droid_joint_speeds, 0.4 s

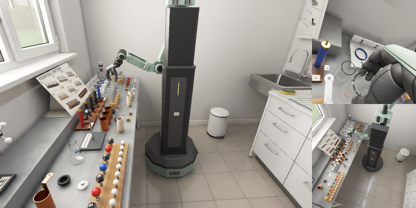R joints -100 16 102 -23 -89 35, 45 573 167, 1 -1 -100, 51 86 -1, 50, tips 20 20 148, 31 89 150, 8 89 150, -13 50 70. Torso joints 739. Base. Camera -1435 254 627, 90 -5 -44, -5 -100 1

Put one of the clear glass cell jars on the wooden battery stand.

[-0.04, 0.37, -0.07, 0.32, -0.10, -0.60, 0.69, 0.000, 0.000, 0.000, 0.000, 0.000, 0.000, 0.000, 0.000, 0.000, 0.000, 0.002, -0.004, 0.000, 0.000, 0.000, 0.000]
